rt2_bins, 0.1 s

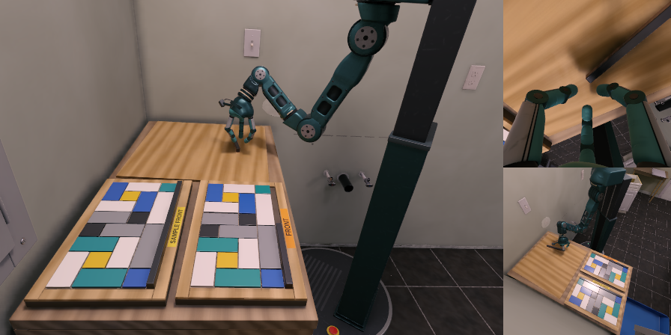R 453 101 77, 0 0 -100, -48 -88 0, 35, tips 0 -26 153, 23 13 153, -22 13 153. Base. Camera -156 1027 565, 45 -75 -49, -84 -54 6

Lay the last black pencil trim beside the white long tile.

0 141 114 126 128 128 114 195 128 128 128 128 128 128 128 128 128 128 128 128
